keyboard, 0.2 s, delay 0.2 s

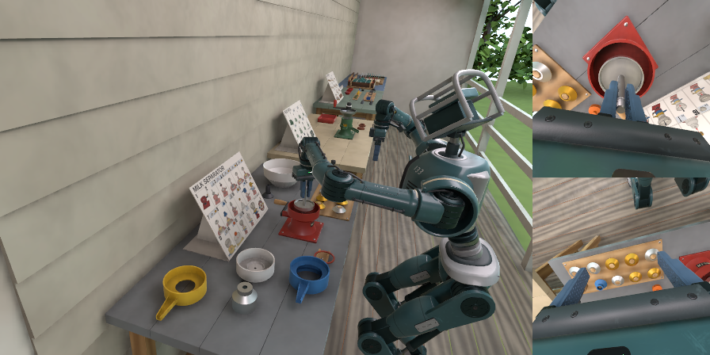R 515 496 1450, 0 100 0, -35 0 -94, 110. L 183 608 1243, 0 100 0, -94 0 -33, 13. Base. Camera 1497, 2 40 92, 100 -4 0

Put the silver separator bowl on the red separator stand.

L> f3 e8 x13
